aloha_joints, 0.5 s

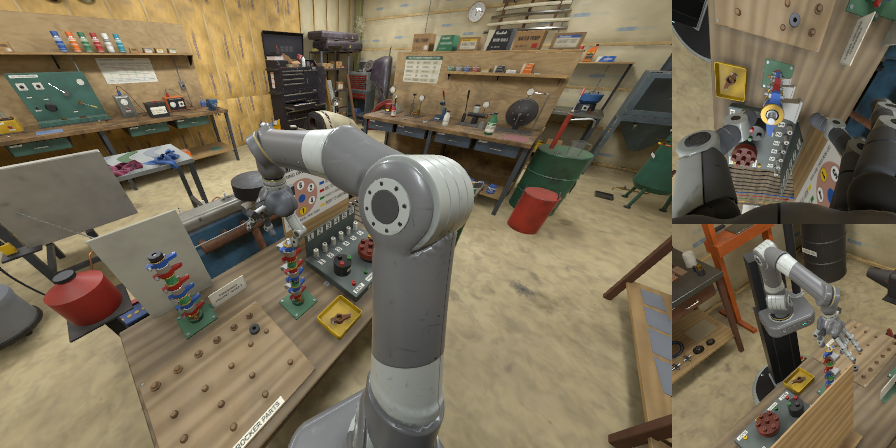R joints 35 17 50 90 -40 93 -46, 574 51 322, 2 1 -100, 83 55 3, 73, tips 0 -49 176, 30 115 165, 0 47 178, -30 112 167. Torso joints 695. Camera 20 121 769, 73 -33 -60, -41 -91 0
[0.609, 0.289, 0.865, 1.573, -0.699, 1.623, -0.798, 0.48, 0.000, -0.049, 0.176, 0.030, 0.115, 0.165, 0.000, 0.047, 0.178, -0.030, 0.112, 0.167, 0.695]

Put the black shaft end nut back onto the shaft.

[0.546, 0.254, 0.910, 1.618, -0.679, 1.616, -0.620, 0.49, 0.000, -0.050, 0.176, 0.030, 0.125, 0.157, 0.000, 0.048, 0.178, -0.030, 0.119, 0.162, 0.696]
